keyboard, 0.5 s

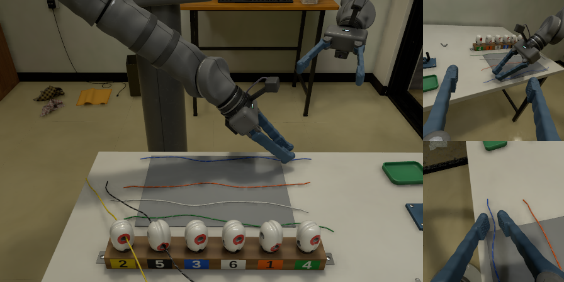R 165 490 657, 70 71 -5, -7 0 -100, 16. L 276 359 795, -46 27 -84, -88 0 48, 124. Camera 520, 0 57 82, 100 0 0

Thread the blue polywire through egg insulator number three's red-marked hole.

R> f5 x8
